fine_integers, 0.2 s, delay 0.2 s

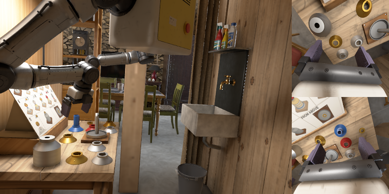R 575 -155 250, 32 14 -94, 40 -92 0, 94. L 296 104 205, 34 2 -94, 5 -100 0, 94. Base. Camera -402 655 404, 54 -83 -14, -83 -55 7
57470,-15542,24968,-29611,-6134,-5296,9400,29626,10441,20494,-30846,-750,-5435,9400,0,0,0

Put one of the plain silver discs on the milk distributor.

58303,-14614,20654,-29355,-6702,-5463,5400,26182,8665,17758,-30503,-600,-7136,6100,13,-7,-3
